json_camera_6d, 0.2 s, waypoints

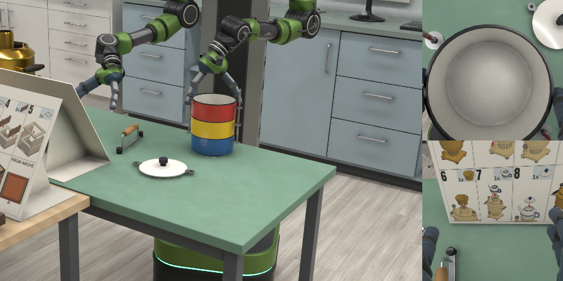R -362 -118 1878, -37 77 -52, -90 -17 39, 126, tips 0 -75 146, 12 74 147, -12 74 147. L 7 -121 1889, 1 100 -2, -98 0 -18, 126, tips 0 79 143, 12 -80 143, -12 -80 143. Base. Camera 670, 5 -94 -33
{"right": {"position": [-0.362, -0.118, 1.878], "rotation": [-0.210, -0.611, -0.764, -0.905, -0.175, 0.388], "gripper": 0.126, "thumb": [0.000, -0.075, 0.146], "index": [0.012, 0.074, 0.147], "middle": [-0.012, 0.074, 0.147]}, "left": {"position": [0.007, -0.121, 1.889], "rotation": [0.175, -0.024, -0.984, -0.985, 0.003, -0.175], "gripper": 0.126, "thumb": [0.000, 0.079, 0.143], "index": [0.012, -0.080, 0.143], "middle": [-0.012, -0.080, 0.143]}, "base": [0.000, 0.000, 0.000]}

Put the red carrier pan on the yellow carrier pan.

{"right": {"position": [-0.362, -0.118, 1.878], "rotation": [-0.209, -0.612, -0.763, -0.905, -0.175, 0.388], "gripper": 0.126, "thumb": [0.000, -0.075, 0.146], "index": [0.012, 0.074, 0.147], "middle": [-0.012, 0.074, 0.147]}, "left": {"position": [0.007, -0.142, 1.883], "rotation": [0.177, -0.025, -0.984, -0.984, 0.004, -0.177], "gripper": 0.126, "thumb": [0.000, 0.085, 0.139], "index": [0.012, -0.089, 0.137], "middle": [-0.012, -0.086, 0.139]}, "base": [0.000, 0.000, 0.000]}
